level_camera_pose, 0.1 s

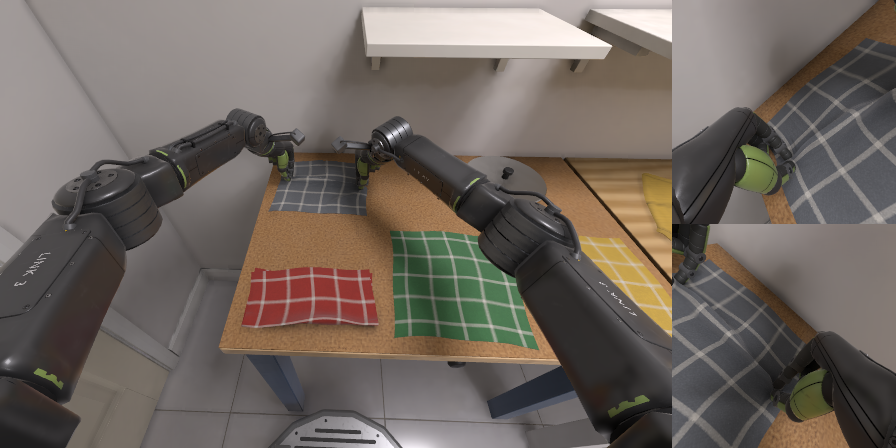R 66 491 591, -8 100 -1, -14 0 99, 0, tips 15 34 124, 17 47 124, 7 45 63, -10 43 56, -22 42 51. L -131 490 617, 8 100 -4, -21 -2 -98, 0, tips 15 -40 123, 17 -55 124, 7 -45 63, -10 -43 56, -22 -42 51. Base. Head 2 48. Camera 1308, 0 75 67, 100 0 0
R516623398492600499486500599000t500500500i500500500m500500500r500500500l500500500 L467623404508600496479498402000t500500500i500500500m500500500r500500500l500500500 B500500500 E500500

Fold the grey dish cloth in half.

R516621398492600499486500599000t501509498i501491496m500499500 L467621404508600497479499402000t501495499i501505499l501501500 E500499
